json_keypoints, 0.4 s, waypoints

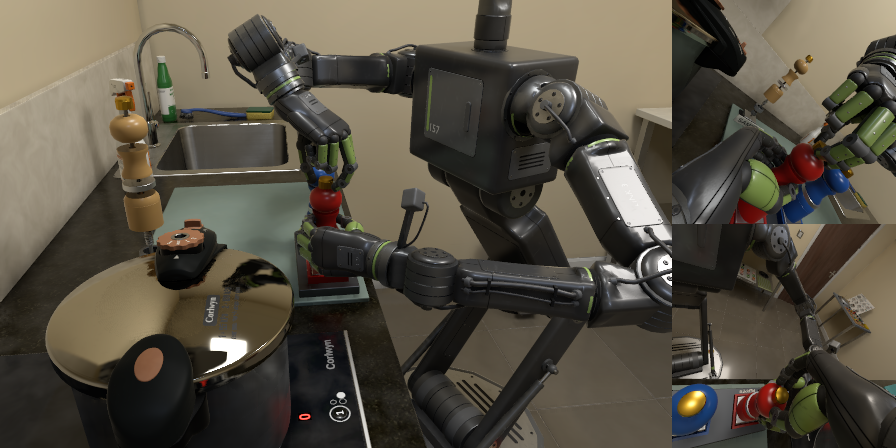R 427 110 198, 0 -3 -100, -62 79 -3, 30, tips 15 24 124, 24 69 125, 7 70 126, -10 41 66, -21 40 59. L 430 117 127, -26 -96 -8, -96 26 -1, 27, tips 15 -25 124, 20 -67 126, 4 -67 126, -13 -72 122, -27 -65 109. Base. Camera 747 791 487, -40 -80 -44, -89 45 0
{"right": {"points": [426.9, 114.1, 317.5, 442.7, 90.6, 198.2, 411.7, 130.0, 196.9], "thumb": [15.0, 24.2, 124.2], "index": [23.9, 69.1, 125.2], "middle": [6.5, 69.7, 125.6], "ring": [-9.9, 40.5, 65.8], "little": [-21.2, 39.6, 59.4]}, "left": {"points": [461.2, 232.9, 136.8, 407.4, 123.6, 127.0, 452.5, 111.3, 127.3], "thumb": [15.1, -25.3, 124.1], "index": [20.2, -66.8, 125.6], "middle": [3.9, -67.3, 125.5], "ring": [-12.6, -71.7, 121.7], "little": [-27.3, -65.1, 109.0]}, "base": [0.0, 0.0, 0.000]}

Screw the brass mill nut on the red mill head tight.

{"right": {"points": [426.5, 114.0, 318.1, 447.8, 95.8, 198.8, 406.9, 124.9, 197.6], "thumb": [15.0, 24.3, 124.4], "middle": [6.6, 69.8, 125.6], "ring": [-9.9, 40.5, 65.9], "little": [-21.0, 39.6, 59.5]}, "left": {"points": [460.5, 232.3, 136.0, 413.5, 121.1, 126.7, 444.7, 112.7, 126.8], "thumb": [17.3, -54.9, 113.9], "index": [20.1, -46.7, 118.7], "middle": [4.0, -55.3, 120.5], "ring": [-12.6, -67.7, 120.7], "little": [-30.2, -64.1, 109.0]}, "base": [0.3, 0.4, 0.000]}
